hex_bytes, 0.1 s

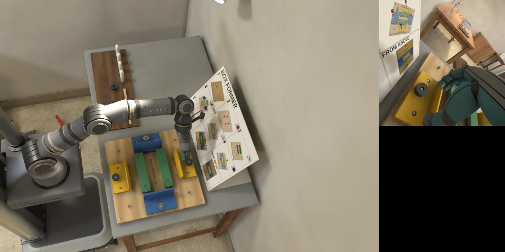R 100 1280 575, 0 100 0, 6 0 -100, 55, tips 12 6 104, 20 73 105, 5 73 105. Base. Camera 1375, 8 88 47, 100 -9 0

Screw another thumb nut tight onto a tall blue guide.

76174D7E47FA803733529800800800800800800800800800800800800
